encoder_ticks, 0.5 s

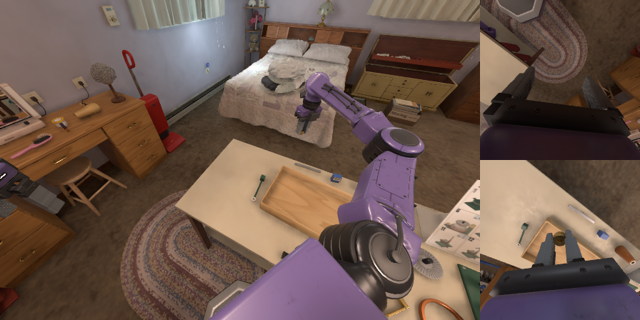R joints 108 76 76 64 -48 -117 -137, 493 -617 1025, 0 0 -100, -28 -96 0, 23. L joints 159 25 19 93 -5 -89 19, 515 267 1147, -1 0 -100, 45 89 0, 94. Torso joints 768. Base. Head -32 47. Camera 126 -44 1484, 58 -36 -73, -53 -85 0
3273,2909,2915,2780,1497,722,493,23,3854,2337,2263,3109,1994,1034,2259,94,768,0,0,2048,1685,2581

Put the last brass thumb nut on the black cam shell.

3273,2905,2914,2775,1498,724,491,0,3856,2337,2263,3111,1993,1034,2259,94,769,-119,-9,2149,1684,2581
